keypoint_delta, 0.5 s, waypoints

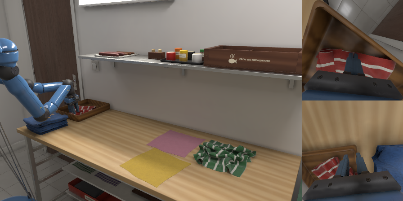R -589 635 1766, 11 98 14, -56 18 -81, 24. L -695 702 1963, 0 100 0, 17 0 98, 3. Base. Camera 724, -1 30 95, 100 2 0

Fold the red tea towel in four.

R503487483507494514504501507 L497476492506499507506501516 B500500500
